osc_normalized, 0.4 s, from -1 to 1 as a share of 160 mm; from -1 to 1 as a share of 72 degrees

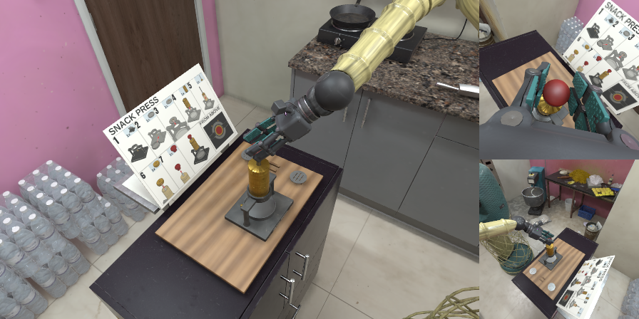R 742 -236 318, 73 22 -64, 29 -96 1, 41. Camera 612 356 901, 20 -66 -72, -97 -23 -5

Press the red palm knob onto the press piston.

[-0.001, 0.000, -0.031, 0.000, 0.000, 0.000, 0.50]
